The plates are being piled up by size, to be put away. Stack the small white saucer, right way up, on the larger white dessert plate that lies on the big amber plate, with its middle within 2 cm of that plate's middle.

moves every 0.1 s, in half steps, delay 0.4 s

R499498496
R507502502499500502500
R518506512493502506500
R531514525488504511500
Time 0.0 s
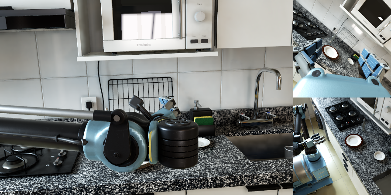C512 R495554432473507596587458528120

R543522538483504515500
R555530552478506518500
R562536563473508522500
R564542570471510522500
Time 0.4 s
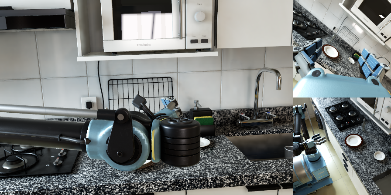C512 R498556436474510596589463528120

R565546574470512518500
R562546579469514516500
R560548581469514516500
R557550584471516514500
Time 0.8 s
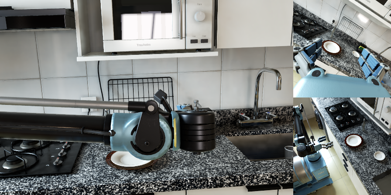C512 R510563449475524594594482530120

R555550585470516510500
R551548586471516508500
R550548588473518507500
R546548591474518505500
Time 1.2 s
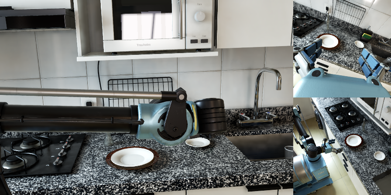C512 R523574467479541589597500523120

R543546594476518504500
R542544597478518502500
R538544598479518499500
R534542599481518499500
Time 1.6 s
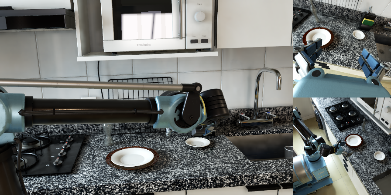C512 R533584486486558580599509511120

R532540599483520498500
R530540600484520496500
R528540600486520495500
R527540603488520495500
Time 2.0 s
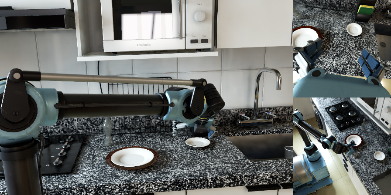C512 R541594507495570571599511497120

R525542603488520495500
R523540595490520494500
R520534586492520494500
R516528568495516495500
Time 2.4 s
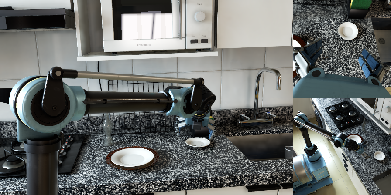C512 R547603529506577563598507482120

R514522552495512497500
R510514532497508497500
R505508519499506498500
R503504510
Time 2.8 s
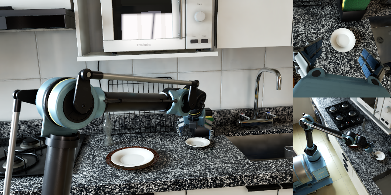C512 R552612549518581556595502467120

R503502503
hold
R501498498
hold
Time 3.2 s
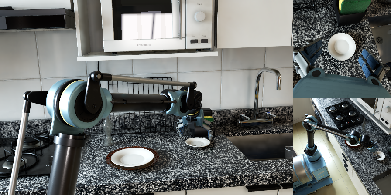C512 R553614553521582554593500464120

hold
hold
hold
R501496496
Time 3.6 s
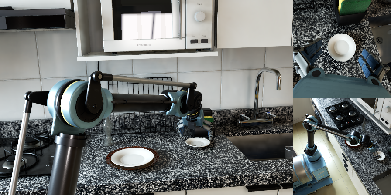C512 R553614554521581554593500464120

R501494496
hold
hold
R502500499
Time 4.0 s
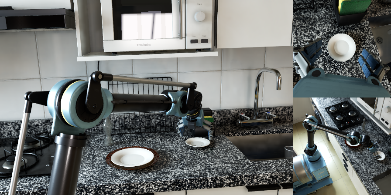C512 R553614553521581554593500464120

R506510507
R508522516499502498500
R513532526
R514534531
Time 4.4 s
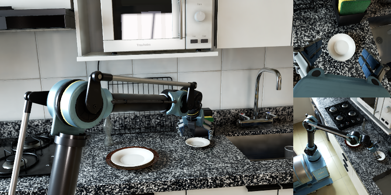C512 R553614554521581554593500464120

R513526528
R509516518
R504506509
R503502505
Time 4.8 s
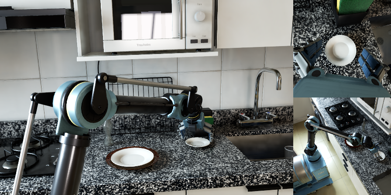C512 R556620559522581554593499463120

R502498501
hold
hold
R499498498500500500480
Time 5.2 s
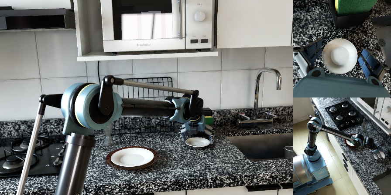C512 R557623562522581554593500463120

hold
hold
hold
R499496496
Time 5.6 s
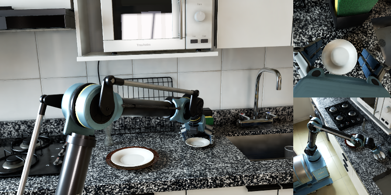C512 R557623562522581554593499463117

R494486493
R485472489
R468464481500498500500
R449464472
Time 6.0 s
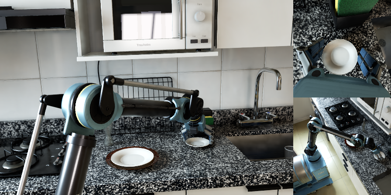C512 R557622562522582554593500463112

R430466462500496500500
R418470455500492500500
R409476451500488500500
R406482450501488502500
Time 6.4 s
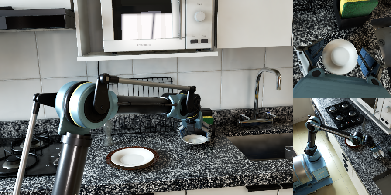C512 R548616558521581554593499464113

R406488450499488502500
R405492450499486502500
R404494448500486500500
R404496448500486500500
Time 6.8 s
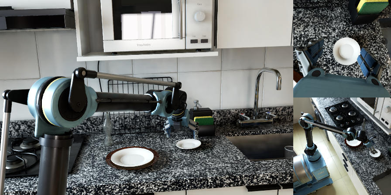C512 R529612548517581556596499471113

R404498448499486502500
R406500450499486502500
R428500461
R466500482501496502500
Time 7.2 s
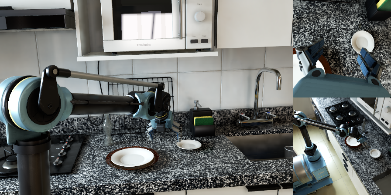C512 R509611537512581557598499481100

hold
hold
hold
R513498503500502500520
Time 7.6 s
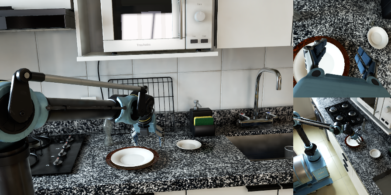C512 R497612531509582557599499486100

R529498507
R547498515500506500500
R561498519500508500500
R576500524500512500500
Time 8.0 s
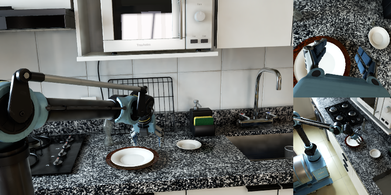C512 R499612532509582557599499485104

R586502527502516499500
R590504530502518499500
R591506532500516500500
R591510532500514500500
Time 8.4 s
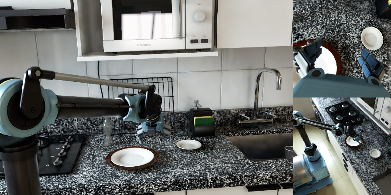C512 R512612537512582556598500478120

R587514533500512500500
R577520536
R568526538
R548528535
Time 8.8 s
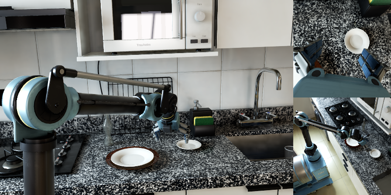C512 R529614543518582555595501469120

R529528532
R514520523
R508512514
R504506507
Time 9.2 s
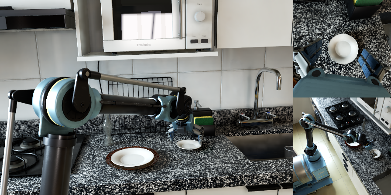C512 R544620552519582554594501466120

R503502505
hold
hold
hold
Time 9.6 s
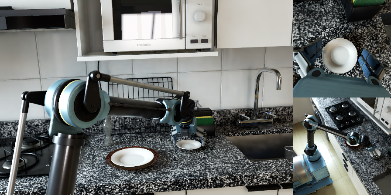C512 R546623556519582554594500466120

R499498498502500499480
hold
R499498496500500500500
hold
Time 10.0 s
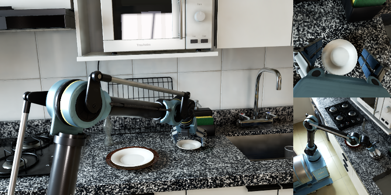C512 R546623556519582554594500466120

R497490497
R492478494
R478468487
R461462477500498500500
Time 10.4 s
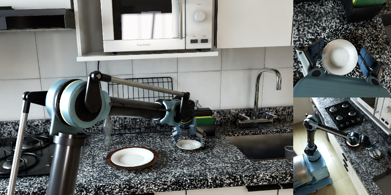C512 R546623556520582555594500466112

R442462467500496500500
R425464459500492500500
R416472454500490500500
R409478451500488500500
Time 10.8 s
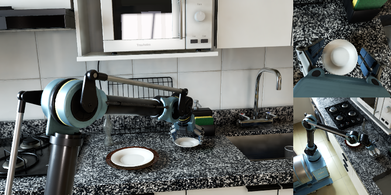C512 R539617553519582554594500467112

R406484450500486500500
R406488450501486502500
R405494450501486502500
R405498450501486502500
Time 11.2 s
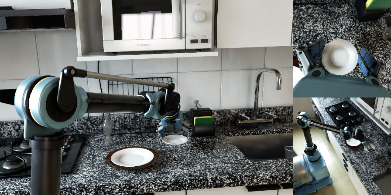C512 R524612545516581556596499473112

R406500450498486501500
R411504453498488501500
R421506458501492502500
R435506463501494502500
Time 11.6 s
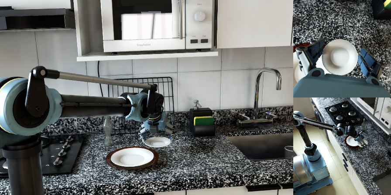C512 R501611533510581558599499484112

R451506471
R466506480
R478504487
R487500491
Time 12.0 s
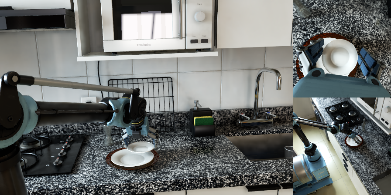C512 R486613526507581558599499489112

R495500495
hold
hold
hold
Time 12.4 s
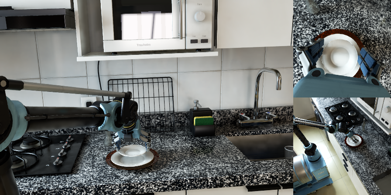C512 R481614523506581558599500489112

R501508496
R501518496
R499522496
R499518498
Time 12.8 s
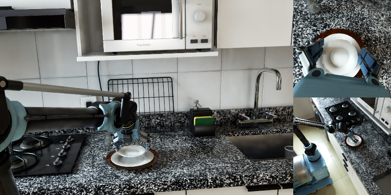C512 R481614523506582558599500489112

R501512498
R501506498500500500510
hold
R499500498
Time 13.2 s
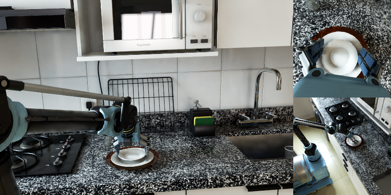C512 R480619523506581558599500489112

hold
hold
hold
R500482492
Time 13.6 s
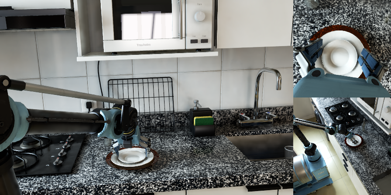C512 R480620523506581558599500489120

R500466485
R500448475498500501500
R498438468
R497428455498500501500
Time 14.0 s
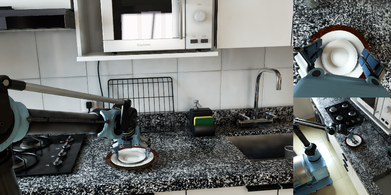C512 R480619522506581558599500489120

R495424450498500501500
R495430450496500501500
R496442453
R499456463
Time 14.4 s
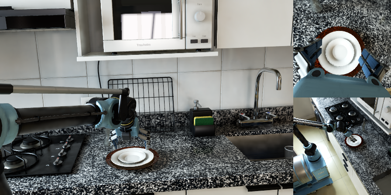C512 R480605515506583556599500489120

R499468473
R498484486
R500494494
hold
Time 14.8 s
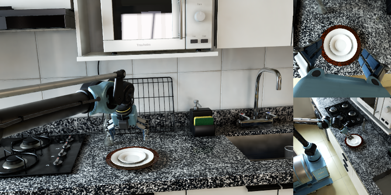C512 R479595507506583555599500489120

hold
hold
hold
hold
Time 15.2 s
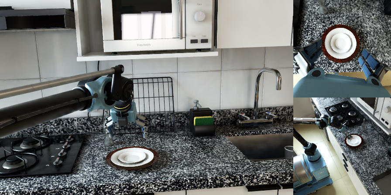C512 R479593505506583555599500489120

hold
hold
hold
hold
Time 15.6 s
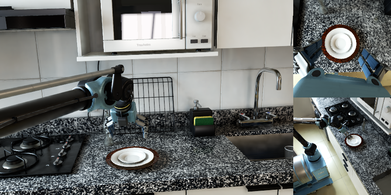C512 R479593505506583555599500489120

hold
hold
hold
hold
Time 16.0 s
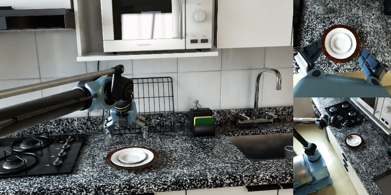C512 R479593505506583555599500489120

hold
hold
hold
hold
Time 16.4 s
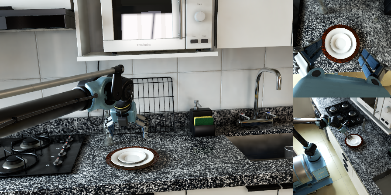C512 R479593505506583555599500489120

hold
hold
hold
hold
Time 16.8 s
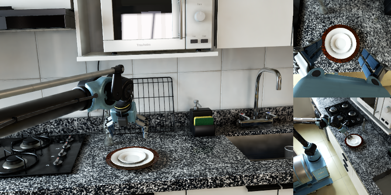C512 R479593505506583555599500489120

done
